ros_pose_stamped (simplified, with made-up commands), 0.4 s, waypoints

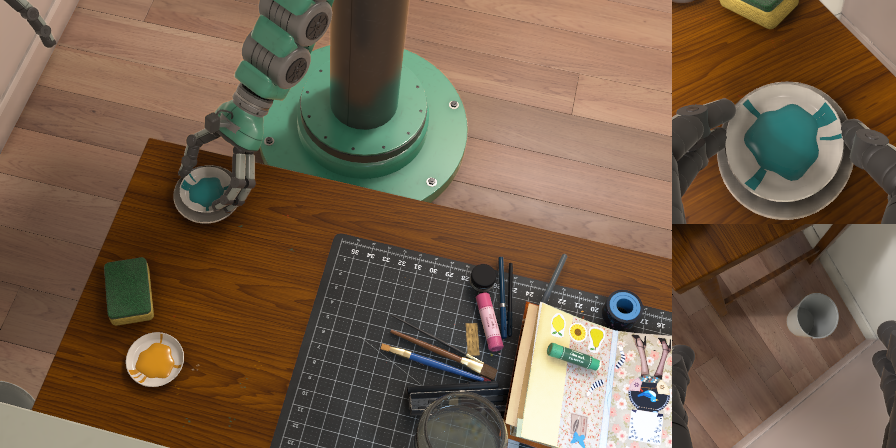R 635 -452 236, 45 21 -87, 79 -55 28, 126, tips 0 -75 146, 12 74 147, -12 74 147. L 687 -151 45, 65 -36 -67, -56 -82 -10, 77, tips 0 49 145, 12 -42 147, -12 -47 147. Camera 1452 199 1400, -48 -9 -87, -19 98 1
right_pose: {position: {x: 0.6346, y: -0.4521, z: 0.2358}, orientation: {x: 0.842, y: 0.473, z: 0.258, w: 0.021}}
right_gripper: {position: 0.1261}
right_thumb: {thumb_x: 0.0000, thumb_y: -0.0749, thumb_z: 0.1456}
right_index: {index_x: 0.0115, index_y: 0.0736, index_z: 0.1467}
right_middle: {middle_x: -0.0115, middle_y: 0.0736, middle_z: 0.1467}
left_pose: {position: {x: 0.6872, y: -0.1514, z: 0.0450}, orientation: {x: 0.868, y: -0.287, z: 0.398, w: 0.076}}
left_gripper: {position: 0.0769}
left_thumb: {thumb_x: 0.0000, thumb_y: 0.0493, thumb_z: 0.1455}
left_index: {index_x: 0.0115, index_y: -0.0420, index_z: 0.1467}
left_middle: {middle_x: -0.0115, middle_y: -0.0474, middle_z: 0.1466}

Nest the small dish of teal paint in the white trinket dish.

left_pose: {position: {x: 0.6873, y: -0.1515, z: 0.0433}, orientation: {x: 0.868, y: -0.287, z: 0.398, w: 0.076}}
left_gripper: {position: 0.0827}
left_thumb: {thumb_x: 0.0000, thumb_y: 0.0516, thumb_z: 0.1455}
left_index: {index_x: 0.0115, index_y: -0.0450, index_z: 0.1468}
left_middle: {middle_x: -0.0115, middle_y: -0.0500, middle_z: 0.1468}
